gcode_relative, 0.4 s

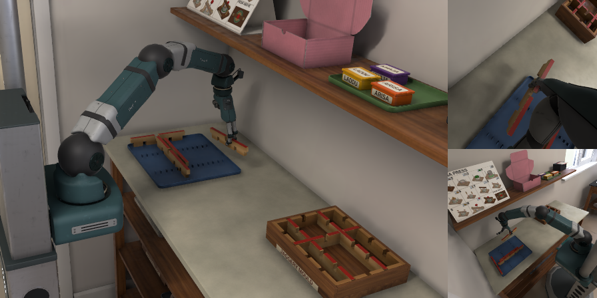R 639 357 142, 4 63 -78, 3 -78 -62, 96, tips 15 -36 106, 24 130 107, 2 131 108. Base. Camera -215 -1279 908, 42 80 -42, 89 -45 5

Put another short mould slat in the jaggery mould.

G91 G1 X-38.2 Y-106.3 Z10.5 A-1.5 B0.2 C16.4 S96.0
M100 (index) -2.2 -0.5 -0.6
M100 (middle) 1.1 0.0 0.1
